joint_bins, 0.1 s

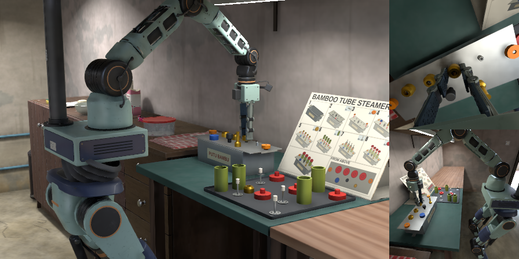R joints -7 47 5 80 -4 53 25, 610 100 905, 1 0 -100, -22 -98 0, 30. Torso joints 373. Base. Camera -650 -1540 1283, 53 83 -17, 84 -54 -1

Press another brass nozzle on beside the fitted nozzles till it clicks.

128 128 128 128 128 128 128 32 128 128 128 128
